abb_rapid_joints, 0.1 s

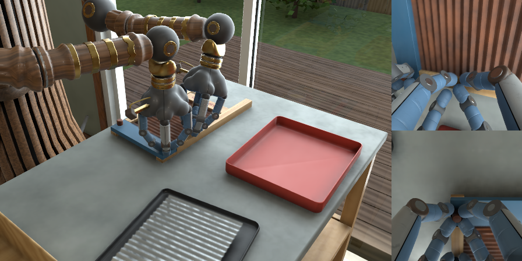R joints 82 56 -112 116 50 -88 -59, 497 -343 39, 0 0 -100, -19 98 0, 16, tips 0 -20 178, 17 0 176, 1 16 176, -15 0 174. L joints -66 37 49 73 -8 -103 -56, 559 -245 40, -20 -28 -94, -22 95 -23, 27, tips 0 21 176, 14 2 181, 0 -26 179, -6 -2 176. Torso joints 469. Base. Camera 688 -1190 638, -11 84 -54, 99 13 0
T_ROB_R: MoveAbsJ [82.1,55.6,-112.2,116.4,49.5,-88.4,-59.2], vmax, fine, tool0;
T_ROB_R: g_MoveTo 15.9;
T_ROB_R: Set_thumb [0.0,-19.9,178.5];
T_ROB_R: Set_index [16.7,0.3,176.2];
T_ROB_R: Set_middle [0.5,15.6,175.7];
T_ROB_R: Set_ring [-14.6,0.0,174.3];
T_ROB_L: MoveAbsJ [-65.7,37.1,49.0,72.5,-7.8,-102.8,-56.3], vmax, fine, tool0;
T_ROB_L: g_MoveTo 26.7;
T_ROB_L: Set_thumb [0.0,20.6,175.6];
T_ROB_L: Set_index [13.9,1.6,180.9];
T_ROB_L: Set_middle [0.1,-25.7,179.1];
T_ROB_L: Set_ring [-5.7,-1.6,175.7];
Set_torso [468.7];
Set_base [0.0,0.0,0.0];

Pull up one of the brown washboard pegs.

T_ROB_R: MoveAbsJ [82.0,55.6,-111.9,116.7,50.0,-88.7,-59.0], vmax, fine, tool0;
T_ROB_R: g_MoveTo 0.2;
T_ROB_R: Set_thumb [0.0,6.0,160.8];
T_ROB_R: Set_index [-14.2,0.4,152.6];
T_ROB_R: Set_middle [0.0,-13.8,153.8];
T_ROB_R: Set_ring [12.2,0.0,155.3];
T_ROB_L: MoveAbsJ [-65.8,36.5,49.3,71.5,-7.4,-100.9,-56.5], vmax, fine, tool0;
T_ROB_L: g_MoveTo 31.9;
T_ROB_L: Set_thumb [0.0,25.9,178.7];
T_ROB_L: Set_index [5.9,0.1,178.9];
T_ROB_L: Set_middle [0.3,-25.5,179.1];
T_ROB_L: Set_ring [-6.1,-0.1,178.8];
Set_torso [467.5];
Set_base [-0.1,0.2,0.0];
